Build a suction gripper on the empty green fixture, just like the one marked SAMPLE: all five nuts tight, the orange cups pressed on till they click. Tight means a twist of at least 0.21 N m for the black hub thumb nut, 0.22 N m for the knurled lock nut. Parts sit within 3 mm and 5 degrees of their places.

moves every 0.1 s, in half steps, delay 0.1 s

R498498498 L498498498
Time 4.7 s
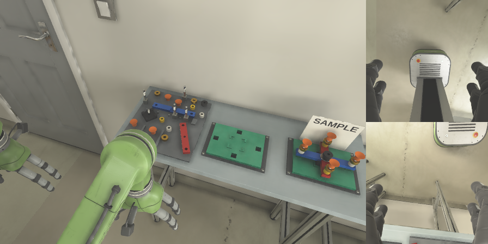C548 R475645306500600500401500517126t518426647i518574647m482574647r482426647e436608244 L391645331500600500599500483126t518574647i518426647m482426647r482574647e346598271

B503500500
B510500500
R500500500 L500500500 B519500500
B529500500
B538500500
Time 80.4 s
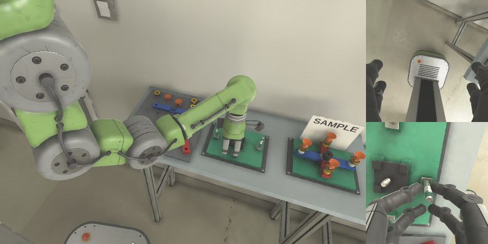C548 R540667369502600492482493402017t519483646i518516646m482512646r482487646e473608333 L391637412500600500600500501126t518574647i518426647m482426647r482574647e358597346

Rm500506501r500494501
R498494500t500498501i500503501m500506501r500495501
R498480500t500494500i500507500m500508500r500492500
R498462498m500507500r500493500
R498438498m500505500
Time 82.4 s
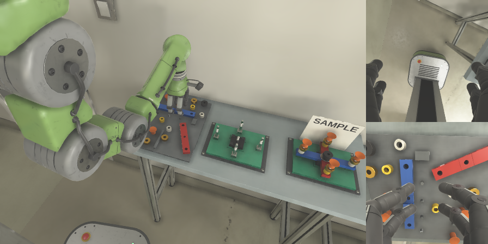C548 R491658416502600502470503405034t519475647i518525646m482525647r482475646e460610345 L391637412500600500600500501126t518574647i518426647m482426647r482574647e358597346

R427516568508506501500
R434514562508504501500
R449510546506504501500
R466506531
R485502514
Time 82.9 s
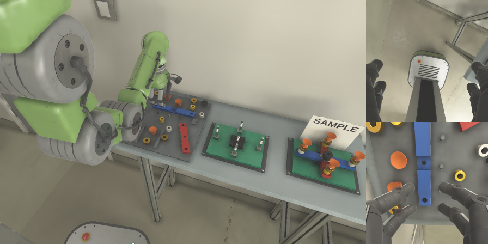C548 R476662431502600506466506406034t519475647i518525646m482525647r482475646e457610353 L391637412500600500600500501126t518574647i518426647m482426647r482574647e358597346

R495500503
hold
hold
hold
hold
hold
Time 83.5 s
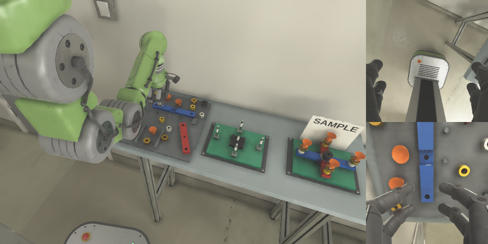C548 R476662431502600506466506406034t519475647i518525646m482525647r482475646e457610353 L391637412500600500600500501126t518574647i518426647m482426647r482574647e358597346

hold
R500498498
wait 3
R504512499496500501500
R508528499489500502500
R508542499489500502500
R506546499t500503500i500498500m500497500r500502500
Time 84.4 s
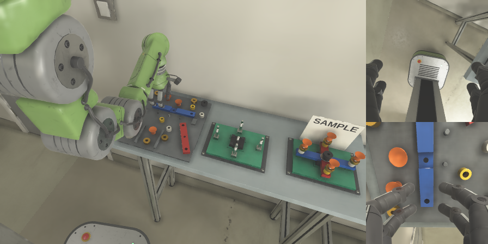C548 R477666431501600502466502406034t519475647i518525646m482525647r482475646e458609355 L391637412500600500600500501126t518574647i518426647m482426647r482574647e358597346

R502540498498500502500t500505500i500495500m500495500r500505500
R500526498t500505500
Rt500505500i500495500m500495500r500505500
R498502498t500505500i500495500m500495500r500505500
Rt499500500i500495500m500495500r500505500
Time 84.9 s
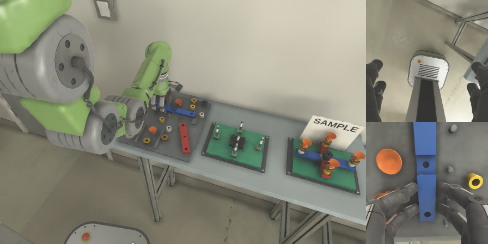C548 R478673431499600499466499406024t519481647i518520647m482520647r482480647e459610357 L391637412500600500600500501126t518574647i518426647m482426647r482574647e358597346

Rt500506498i500492497m500491497r500508497
Rt500519492i500474488m500474488r500525488
R500500498t500530484i500461476m500460476r500540476
Rt500533481i500457472m500456471r500543471
Rt500532482i500458473m500457472r500542473
R498494498
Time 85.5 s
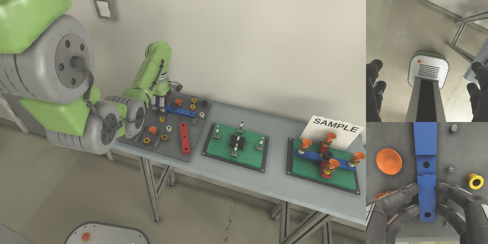C548 R478674431499600500466499406019t518483646i518518646m482518646r482483645e459610357 L391637412500600500600500501126t518574647i518426647m482426647r482574647e358597346

R498490498t500531483
R498486498
R500484498
R500488498
hold
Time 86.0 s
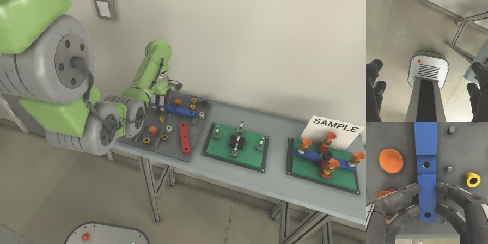C548 R478672431499600500466500406019t518483646i518518646m482518646r482483645e459610356 L391637412500600500600500501126t518574647i518426647m482426647r482574647e358597346

hold
R503484494
R512470488
R535464472
R557468455
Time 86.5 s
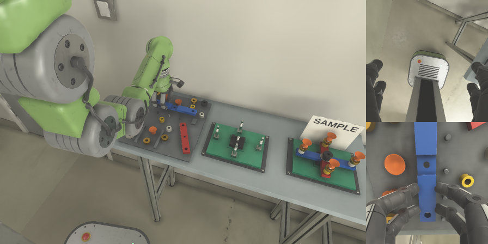C548 R480667430499600500466500406019t518483646i518518646m482518646r482483645e459610356 L391637412500600500600500501126t518574647i518426647m482426647r482574647e358597346

R573472442
R580472437498500498500
R584472436
R584470436
R582470435
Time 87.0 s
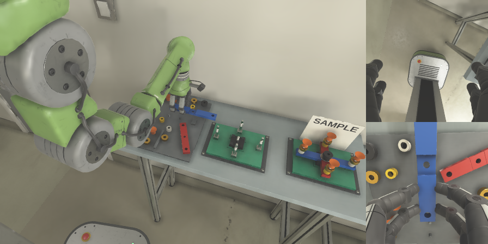C548 R499660415500600500466500406019t518483646i518518646m482518646r482483645e464609348 L391637412500600500600500501126t518574647i518426647m482426647r482574647e358597346

R582470435498500498500
R582470435
R585470434
R584470436
R582472435
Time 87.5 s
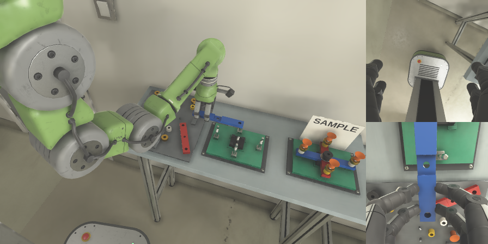C548 R523652397500600500466500406019t518483646i518518646m482518646r482483645e472606342 L391637412500600500600500501126t518574647i518426647m482426647r482574647e358597346

R576480440498500498500
R566490449
R542508467
R517520483498500498500
R503516494
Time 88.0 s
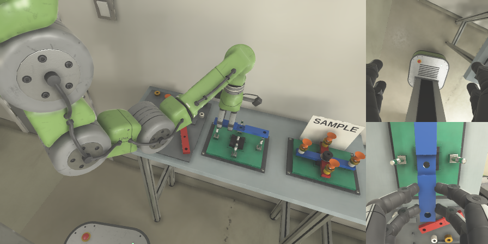C548 R538653387500600499466500406019t518483646i518518646m482518646r482483645e478604340 L391637412500600500600500501126t518574647i518426647m482426647r482574647e358597346

hold
hold
hold
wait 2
R496496497
hold
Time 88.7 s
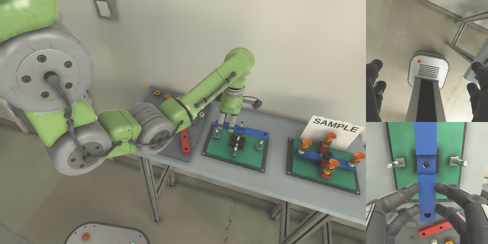C548 R538653386501600499466500406019t518483646i518518646m482518646r482483645e477605340 L391637412500600500600500501126t518574647i518426647m482426647r482574647e358597346

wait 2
R496502499
R496506499500502498500
R496508497
R496510497
R496518497
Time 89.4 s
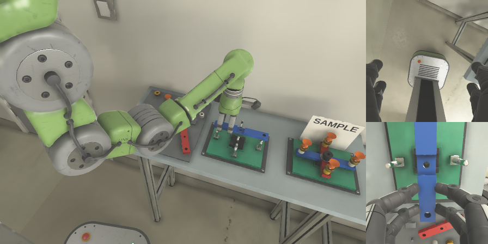C548 R537655386502600499465500406019t518483646i518518646m482518646r482483645e477605340 L391637412500600500600500501126t518574647i518426647m482426647r482574647e358597346

R498522500
R498522500
R498520498
R498514498
R498510498
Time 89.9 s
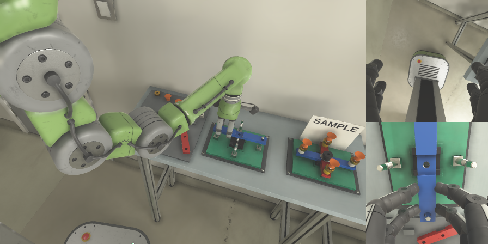C548 R537661386502600499465500406019t518483646i518518646m482518646r482483645e476607339 L391637412500600500600500501126t518574647i518426647m482426647r482574647e358597346

hold
hold
Rr500541475
hold
R496500497
R498508498
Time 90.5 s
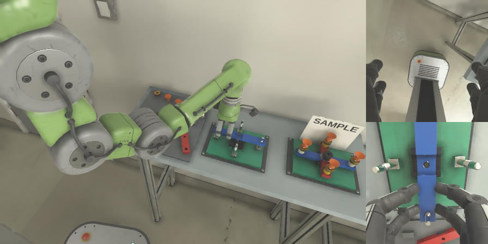C548 R537662386502600499465500406019t518483646i518518646m482518646r482483645e476608339 L391637412500600500600500501126t518574647i518426647m482426647r482574647e358597346

R498516498500498500500
R498518500
R498516500
R498512498
R496508497500500498500
